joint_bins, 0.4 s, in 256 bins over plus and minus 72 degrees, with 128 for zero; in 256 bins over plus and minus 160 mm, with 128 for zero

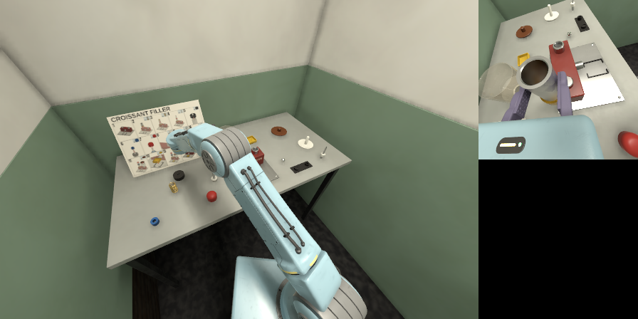R joints -45 53 3 70 -104 120 -93, 573 303 175, 39 -85 -35, -91 -42 1, 41. Torso joints 436. Base. Head 5 45. Camera 21 192 646, 70 6 -71, 8 -100 0

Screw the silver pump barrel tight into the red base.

129 127 129 130 127 126 130 113 128 128 128 128 128 128
